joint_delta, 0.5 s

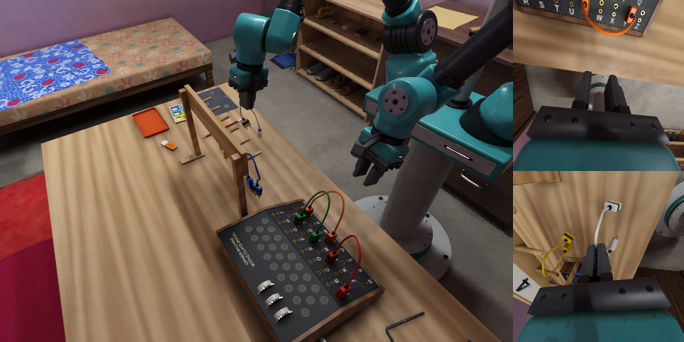R joints -2 30 111 -37 35 -61, 623 -299 196, 18 0 -98, -98 -2 -18, 3. L joints -19 34 130 -78 22 83, 558 79 159, 30 -4 -95, -13 -99 0, 24. Camera 1038 347 689, -39 -59 -71, -80 60 -5

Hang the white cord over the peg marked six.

R548479442515510493497 L500500500501500500500
